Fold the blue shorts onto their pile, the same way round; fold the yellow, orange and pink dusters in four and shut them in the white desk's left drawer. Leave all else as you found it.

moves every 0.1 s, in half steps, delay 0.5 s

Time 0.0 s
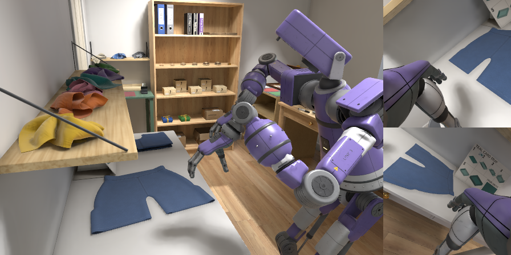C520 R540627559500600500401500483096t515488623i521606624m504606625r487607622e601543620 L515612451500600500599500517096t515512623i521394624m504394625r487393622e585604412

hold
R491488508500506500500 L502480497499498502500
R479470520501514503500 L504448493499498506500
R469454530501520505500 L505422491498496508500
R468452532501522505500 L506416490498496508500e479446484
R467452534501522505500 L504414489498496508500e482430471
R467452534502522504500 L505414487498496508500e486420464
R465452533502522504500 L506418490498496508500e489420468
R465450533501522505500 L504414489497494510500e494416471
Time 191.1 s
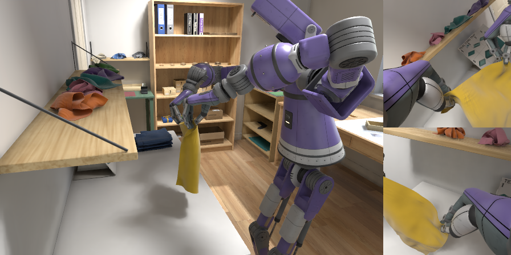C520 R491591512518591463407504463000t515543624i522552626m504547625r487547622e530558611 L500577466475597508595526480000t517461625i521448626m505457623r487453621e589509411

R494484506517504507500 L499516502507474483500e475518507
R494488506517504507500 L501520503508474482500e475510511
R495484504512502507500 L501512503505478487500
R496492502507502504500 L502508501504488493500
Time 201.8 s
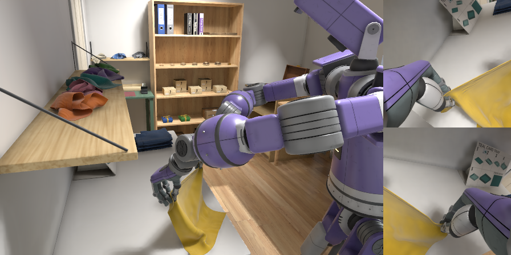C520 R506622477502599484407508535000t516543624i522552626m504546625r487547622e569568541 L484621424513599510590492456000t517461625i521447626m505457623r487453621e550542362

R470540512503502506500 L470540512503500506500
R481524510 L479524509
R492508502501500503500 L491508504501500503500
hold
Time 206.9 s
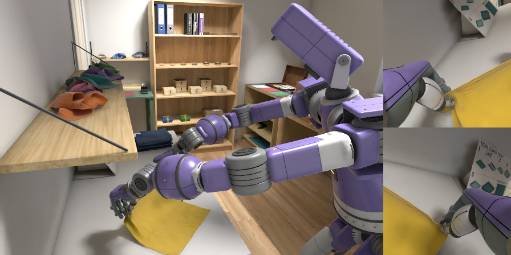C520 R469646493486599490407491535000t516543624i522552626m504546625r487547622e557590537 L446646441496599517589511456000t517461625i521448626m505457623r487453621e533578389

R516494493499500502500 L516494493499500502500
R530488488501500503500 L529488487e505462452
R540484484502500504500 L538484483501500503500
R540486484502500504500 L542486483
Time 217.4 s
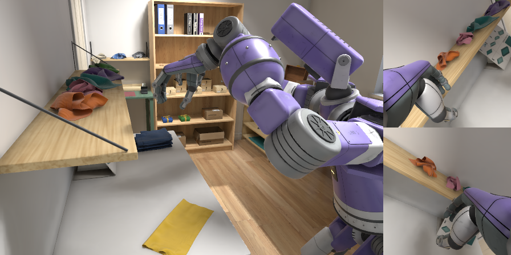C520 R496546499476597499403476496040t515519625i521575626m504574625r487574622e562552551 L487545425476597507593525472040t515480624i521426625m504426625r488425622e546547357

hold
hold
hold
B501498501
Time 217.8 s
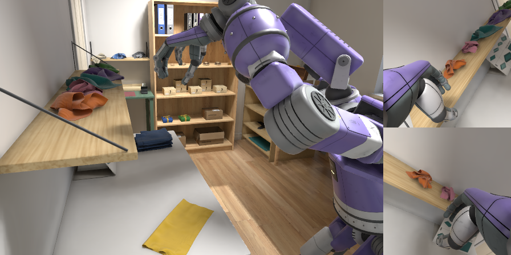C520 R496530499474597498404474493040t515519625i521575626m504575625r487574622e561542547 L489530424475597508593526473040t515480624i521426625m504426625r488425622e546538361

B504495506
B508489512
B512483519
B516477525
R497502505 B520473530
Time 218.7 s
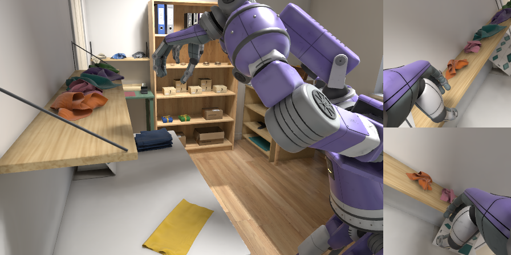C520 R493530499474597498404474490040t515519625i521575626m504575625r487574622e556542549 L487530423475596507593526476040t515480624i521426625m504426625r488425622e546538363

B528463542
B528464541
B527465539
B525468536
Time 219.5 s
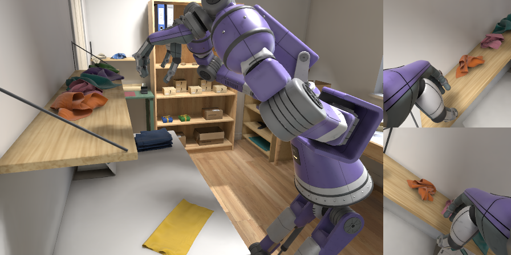C520 R465530498475597492408474470040t515519625i521575626m504575625r487574622e517542560 L476530423474597501596526496040t515480624i521426625m504426625r488425622e547538375

B506492509
hold
hold
hold
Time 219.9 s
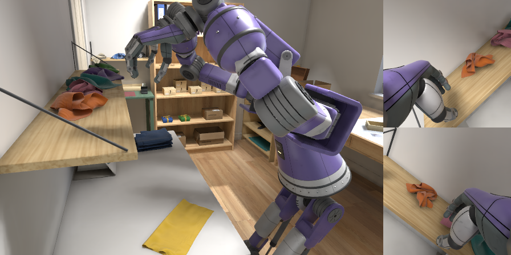C520 R452530494476597490412474461040t515519625i521575626m504575625r487574622e496542561 L470530421474597499596526506040t515480624i521426625m504426625r488425622e546538381

hold
hold
hold
hold
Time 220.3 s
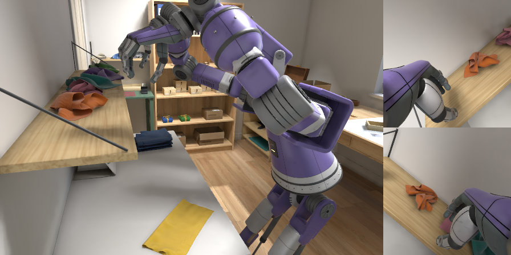C520 R448530494477597489413474459040t515519625i521575626m504575625r487574622e492542562 L469530421474597498596526508040t515480624i521426625m504426625r488425622e546538382

R497502494491510499500
R491506488483522497500
R488508484479526497500
R489506482479528497500
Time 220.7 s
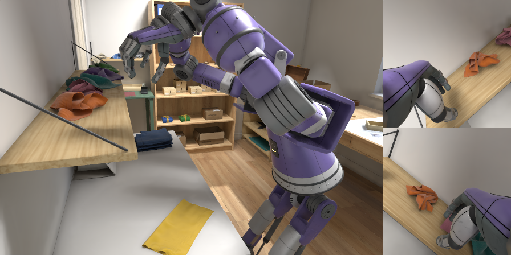C520 R449530494477597489413474459040t515519625i521575626m504575625r487574622e493542562 L469530421474597498596526508040t515480624i521426625m504426625r488425622e546538382

R491506483480526498500
R491506483480526498500
R490508485478526499500
R490508485478528499500
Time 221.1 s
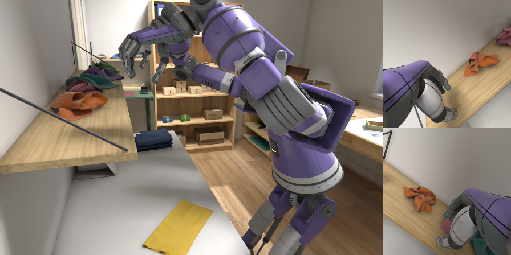C520 R448530492476596485410473467040t515519625i521575626m504575625r487574622e492543561 L469530421474597498596526508040t515480624i521426625m504426625r488425622e546538382

R490508485479528497500
R489506482479528497500
R489508482479526497500
R491508483480526498500
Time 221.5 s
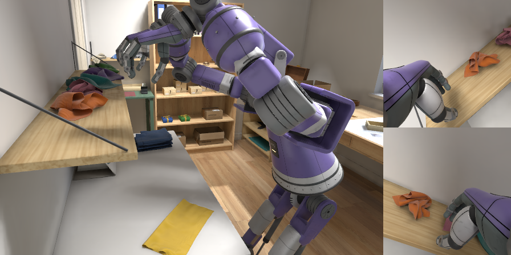C520 R446532488474593475405471491040t515519625i521575626m504575625r487574622e491545558 L469530421474597498596526508040t515480624i521426625m504426625r488425622e546538382

R491508483480526498500
R491506483479528497500
R491508483479526497500e497500482
R491508483479526497500e499492486
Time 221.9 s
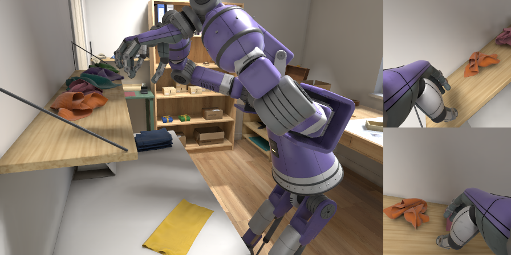C520 R444533485470590467405473512040t515519625i521575626m504575625r487574622e490546555 L469530421474597498596526508040t515480624i521426625m504426625r488425622e546538382

R491506483480526498500e502486489
R491506483480528498500e502482485
R491506483478528499500e504476486
R489510482479528497500e504478486
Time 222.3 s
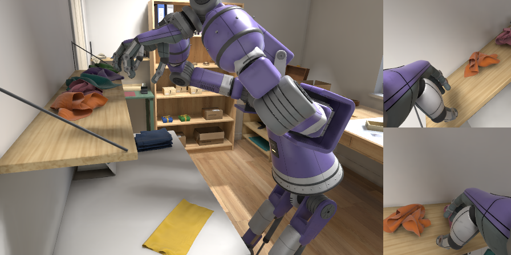C520 R442534481465585460408478533040t515519625i521575626m504575625r487574622e488547550 L469530421474597498596526508040t515480624i521426625m504426625r488425622e546538382

R491504483479526497500e504476481
R490510481480524498500e501484478
R485518478484520500500e501490482
R478534474489514498500e498504480
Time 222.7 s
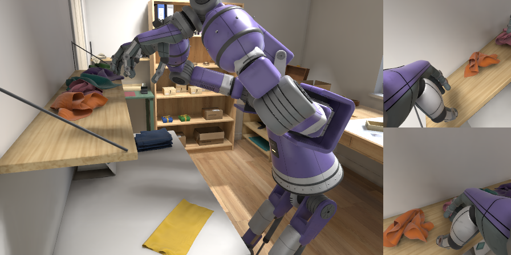C520 R440535478458579455416485552040t515519625i521575626m504575625r487574622e488544547 L469529421474597498596526508040t515480624i521426625m504426625r488425622e546538382

R472544472e493516475
R468550472498502499500e492522477
R479534481
R492512493
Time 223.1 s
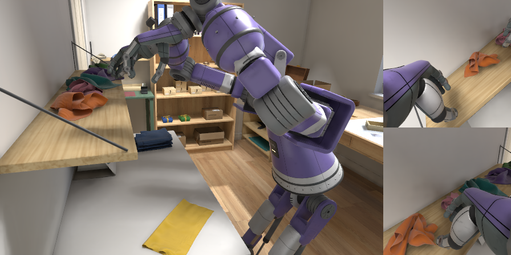C520 R437536474451573452427496569040t515519625i521575626m504575625r487574622e489540544 L469529421474597498596526508040t515480624i521426625m504426625r488425622e546538382

hold
hold
hold
R497502498
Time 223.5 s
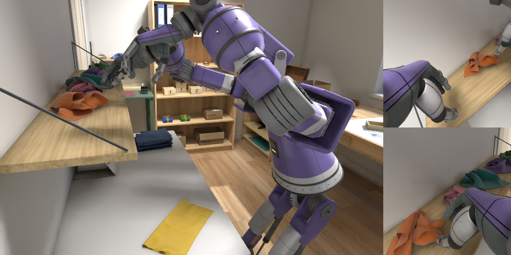C520 R431546468448571452432500574040t515519625i521575626m504575625r487574622e488543539 L469530421474597498596526508040t515480624i521426625m504426625r488425622e546538382

R496506495
R494510494
R494510494
R494508494
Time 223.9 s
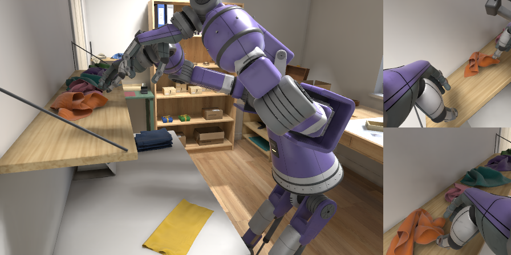C520 R431546468448571452432500573040t515519625i521575626m504575625r487574622e488543539 L469530421474597498596526508040t515480624i521426625m504426625r488425622e546538382

R494508494
R494508494
R494508494
R494508494
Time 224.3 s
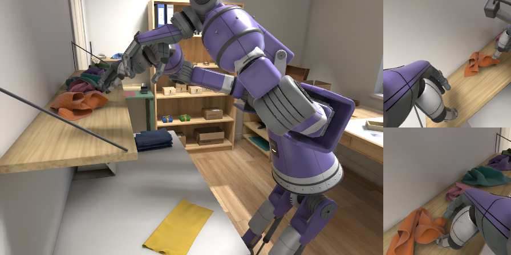C520 R430547467448571452432500573040t515519625i521575626m504575625r487574622e488544538 L469530421474597498596526508040t515480624i521426625m504426625r488425622e546538382

R493510496
R493510496
R493510496
R492508493
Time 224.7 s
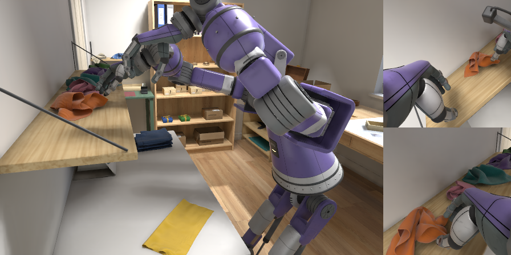C520 R429549466448571452432500573040t515519625i521575626m504575625r487574622e487545537 L469530421474597498596526508040t515480624i521426625m504426625r488425622e546538382

R494508494
R495508493
R494508494
R494508494
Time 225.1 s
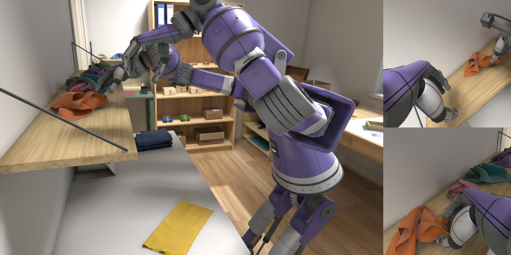C520 R428551465448571452432500573040t515519625i521575626m504575625r487574622e487546536 L469530421474597498596526508040t515480624i521426625m504426625r488425622e546538382

R493510496
hold
hold
hold
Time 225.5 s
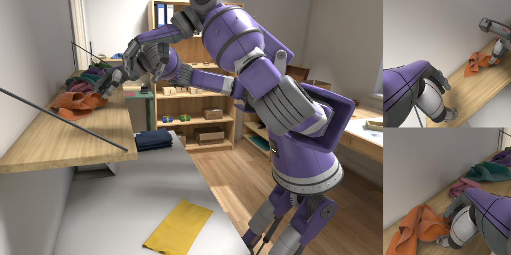C520 R426553463448571452432500573040t515519625i521575626m504575625r487574622e487547535 L469530421474597498596526508040t515480624i521426625m504426625r488425622e546538382

Rt500505500i500496500m500497500r500496500
Rt500507500i500494500m500495500r500494500
Rt500507500i500494500m500495500r500494500
Rt500506500i500494500m500495500r500494500
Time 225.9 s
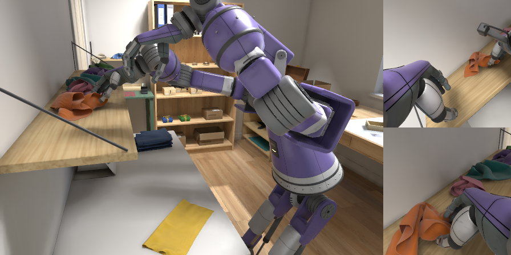C520 R425554463448571452432500573040t515519625i521575626m504575625r487574622e487548534 L469530421474597498596526508040t515480624i521426625m504426625r488425622e546538382

Rt500505500i500494500m500495500r500494500
Rt500505500i500494500m500495500r500494500
Rt500505500i500494500m500495500r500494500
Rt500505500i500494500m500495500r500494500
Rt500505500i500494500m500495500r500494500
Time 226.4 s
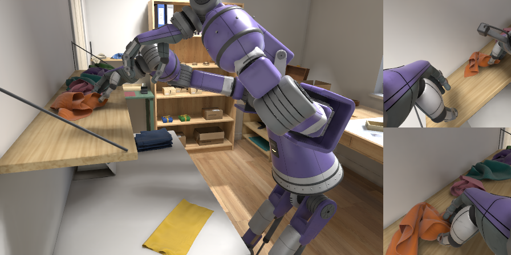C520 R425554463448571452432500573030t515525625i521569626m504570625r487569622e487548534 L469530421474597498596526508040t515480624i521426625m504426625r488425622e546538382

Rt500505500i500493500m500495500r500494499
Rt500505500i500493500m500495500r500494499
Rt499505500i500493500m500495500r500494500
Rt499506500i500493499m500495500r500495500
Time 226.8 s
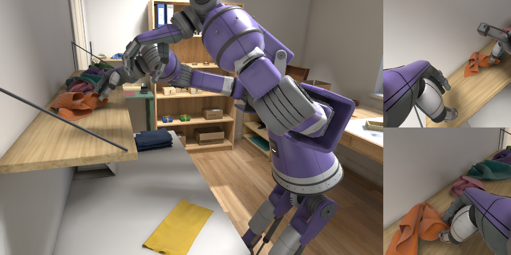C520 R425554463448571452432500573017t515531625i521562626m504564625r487562622e487548534 L469530421474597498596526508040t515480624i521426625m504426625r488425622e546538382

Rt500506500i500493498m500494500r500495500
Rt500508499m500494500r501495500
Rt501508499m500494500
Rt501505498i499496499m500499499
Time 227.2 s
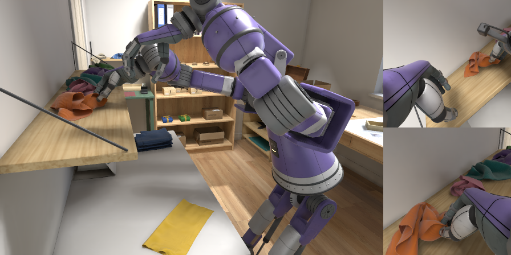C520 R425554463448571452432500573003t516537625i521554626m504558626r487554621e487548534 L469530421474597498596526508040t515480624i521426625m504426625r488425622e546538382

Rt502518493i498489495m501496497
Rt504533486i497480491m501491495
Rt505542480i497476488m501488494
hold
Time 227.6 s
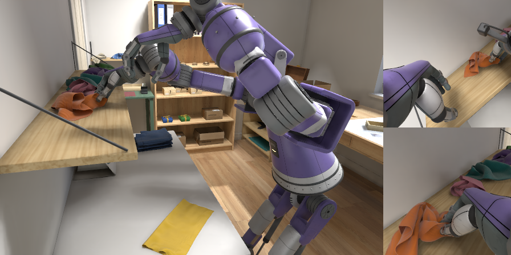C520 R425554463448571452432500573000t514539626i522552626m504552626r487549622e487548534 L469530421474597498596526508040t515480624i521426625m504426625r488425622e546538382

hold
hold
hold
hold
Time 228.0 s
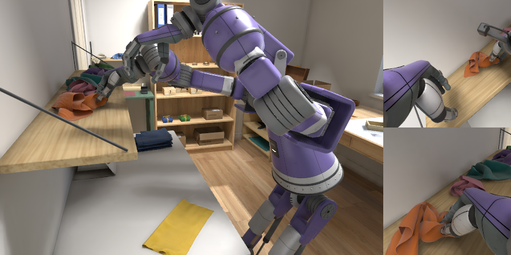C520 R425554463448571452432500573000t514542625i522551626m504550625r488546622e487548534 L469530421474597498596526508040t515480624i521426625m504426625r488425622e546538382

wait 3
Le492510502
Le477524508
Le468532511
Le466530515
Re500504500 Le464532518
Le465532521
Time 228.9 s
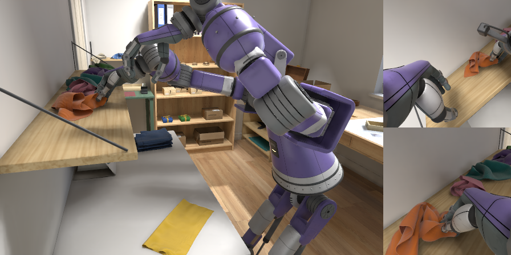C520 R425554463448571452432500573000t514544625i522551626m504551626r488546622e487548534 L469529421474596498596526508040t515480624i521426625m504426625r488425622e545538382

R504480500503496499500e504478500 L509506492507498500500
R512468503507492492500 L523530481517498494500
R519446504508488491500 L533534471525498493500e542526460
R520448502509488492500 L536538470527498493500e559524451
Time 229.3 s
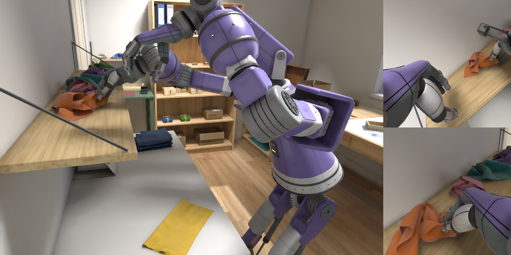C520 R425555463448571452432500573000t514544625i522551626m504551626r488546622e487549534 L469530421474597498596526508040t515480624i521426625m504426625r488425622e538545386

R519448504509488492500 L536536470527496493500e555524458
R520452505510486490500 L534538473527498493500e548534465
R524462507512484491500 L532540472528498491500
R528472507514482492500 L533538471530498492500
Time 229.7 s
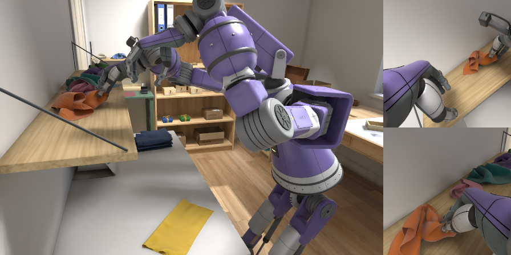C520 R427550463452573452429500571000t514544625i522551626m504551626r488546622e487545534 L472533419476597505597523511040t515480624i521426625m504426625r488425622e538550385

R532476509517480491500 L534538473529498494500
R532478509517480491500 L530542480527498497500
R532478509515480490500 L523548488526498499500
R532480509515480490500 L518552497527498502500
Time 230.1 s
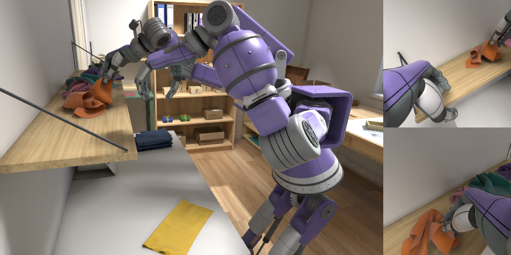C520 R432539464463580454422500563000t514545625i522551626m504551626r488546622e490537534 L480542413481595526597515517040t515480624i521426625m504426625r488425622e551558375

R532480509517480491500e512470507 L515554502529500503500e558552487
R533478507517480491500e517464510 L514554504529500505500
R532482509517480491500e519460511 L514556504529500505500
R532488509516478493500e517466514 L514556504528500504500
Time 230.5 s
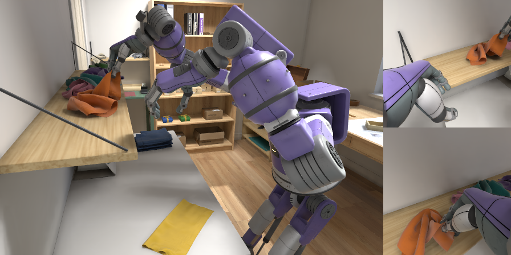C520 R439535466474587459414498551000t513545625i522551626m504551626r488546622e491533535 L486550409483588544597508521040t515480624i521426625m504426625r488425622e562566369

R532496509515478495500e511482520 L514554504528500504500
R530506508514478496500e503496518 L514554504528500504500
R527512509513478498500e500502521 L514556504528500504500
R527514509513476498500e502498524 L513558505528500504500
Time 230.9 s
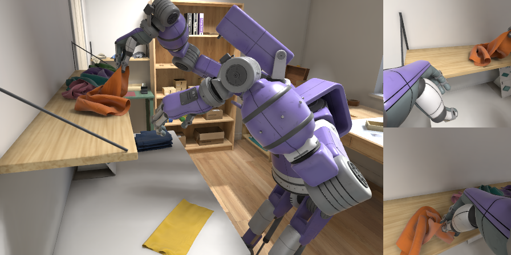C520 R445531468484592465408499540000t513545625i522551626m504551626r488546622e493528536 L489559410481579559597507523040t515480624i521426625m504426625r488425622e571574367

R530512508514476499500e508490526 L513558505528500504500
R532512509514476499500e508492523 L515558506530500504500
R530512508514476499500e505496519 L516558505529500503500
R530512508513476498500 L514558504528500504500
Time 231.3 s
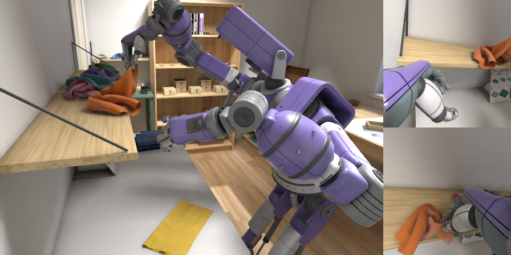C520 R452532470492596474403498523000t513545625i522551626m504551626r488546622e495524541 L492571412478563574597506524040t515480624i521426625m504426625r488425622e591579366

R530512508513476498500 L513558505528500504500
R530514508513478498500 L513558505528500504500
R530514508514478499500 L515556506528500504500
R530514508514476499500 L514560508529500505500
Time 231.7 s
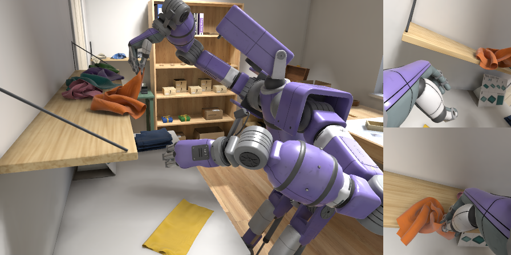C520 R459534472496598482400497506000t513546625i522551626m504551626r488546622e497523545 L495582413476546585597504525040t515480624i521426625m504426625r488425622e599590370

R530512508514476499500 L514556508528500504500
R530512508513476498500 L514558508528500504500
R522508506509484501500 L509540505519500504500
R510504503504492500500 L503518502
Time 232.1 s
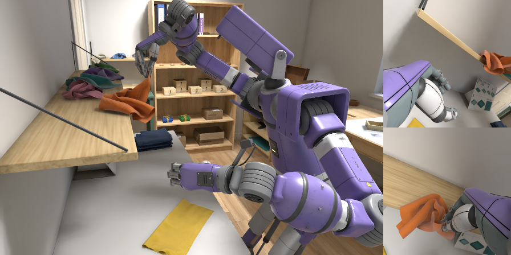C520 R464537474499599490400498492000t514546625i522551626m504551626r488546622e497524548 L497591414474530592597502526040t515480624i521426625m504426625r488425622e603602377

hold
hold
hold
hold
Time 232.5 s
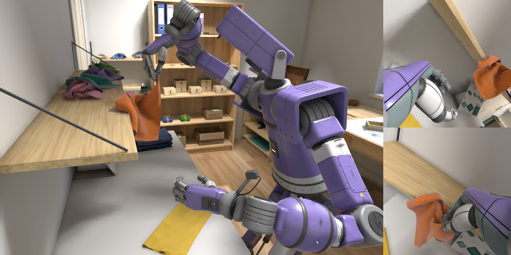C520 R470539476500600499403500476000t514546625i522551626m504551626r488546622e497525550 L500602416473510596596500527040t515480624i521426625m504426625r488425622e607616389

hold
hold
hold
hold
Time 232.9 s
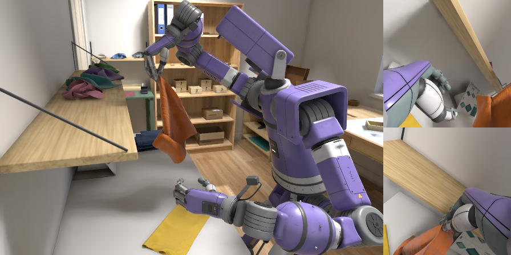C520 R471540476500600500403500474000t514546625i522551626m504551626r488546622e497525550 L500603416473509596596500527040t515480624i521426625m504426625r488425622e607618391

hold
hold
hold
hold
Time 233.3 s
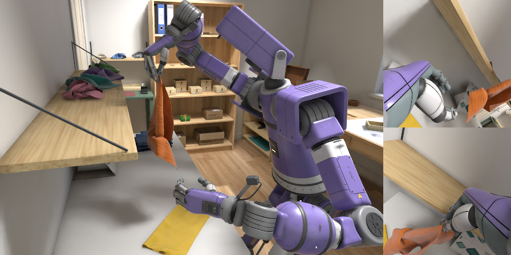C520 R471540476500600500403500474000t514546625i522551626m504551626r488546622e497525550 L500603416474509596596500527040t515480624i521426625m504426625r488425622e607618391

hold
hold
hold
hold
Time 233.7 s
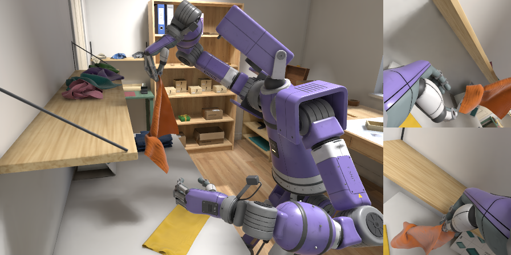C520 R471540476500600500403500474000t514546625i522551626m504551626r488546622e497525550 L500603416474509596596500527040t515480624i521426625m504426625r488425622e607618391

hold
hold
hold
hold
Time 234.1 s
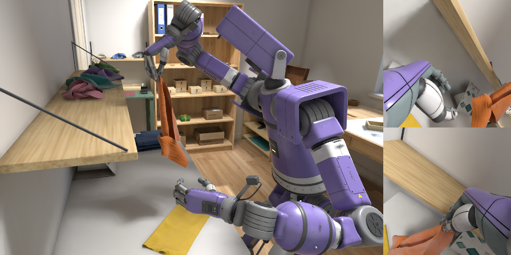C520 R471540476500600500403500474000t514546625i522551626m504551626r488546622e497525550 L500603416474509596596500527040t515480624i521426625m504426625r488425622e607618391

hold
hold
hold
hold
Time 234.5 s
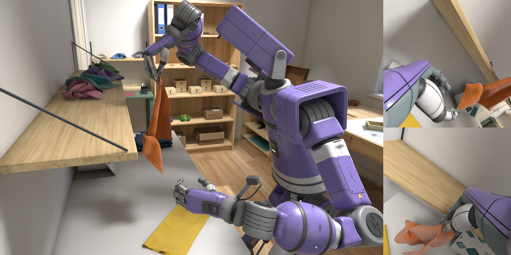C520 R471540476500600500403500474000t514546625i522551626m504551626r488546622e497525550 L500603416474509596596500527040t515480624i521426625m504426625r488425622e607618391

hold
hold
hold
hold
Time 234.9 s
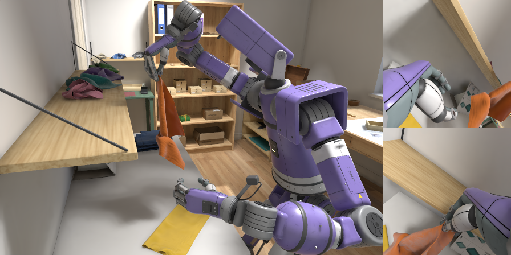C520 R471540476500600500403500474000t514546625i522551626m504551626r488546622e497525550 L500603416474509596596500527040t515480624i521426625m504426625r488425622e607618391

hold
hold
hold
hold
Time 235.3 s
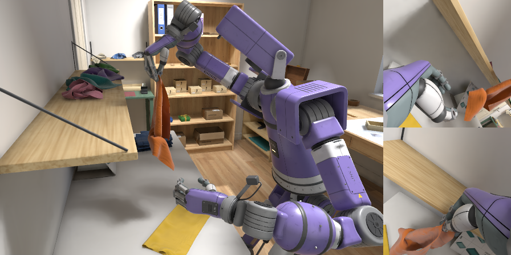C520 R471540476500600500403500474000t514546625i522551626m504551626r488546622e497525550 L500603416474509596596500527040t515480624i521426625m504426625r488425622e607618391

hold
hold
hold
hold
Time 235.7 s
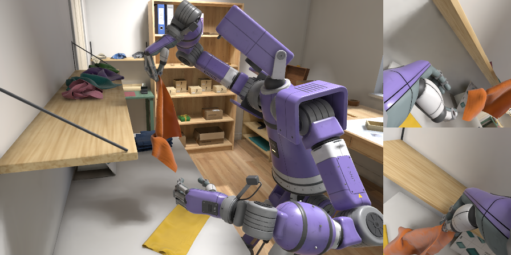C520 R471540476500600500403500474000t514546625i522551626m504551626r488546622e497525550 L500603416474509596596500527040t515480624i521426625m504426625r488425622e607618391

hold
B499500498
B495498488
B489495473
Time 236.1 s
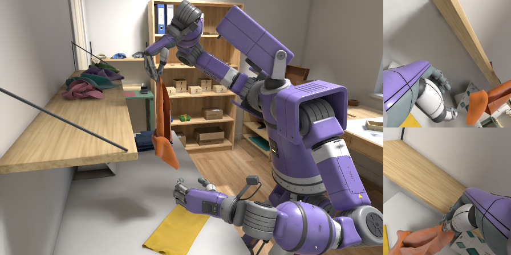C520 R471540476500600500403500474000t514546625i522551626m504551626r488546622e497525550 L500603416474509596596500527040t515480624i521426625m504426625r488425622e607618391

B483492455
B477490441
B473489433
B472489429
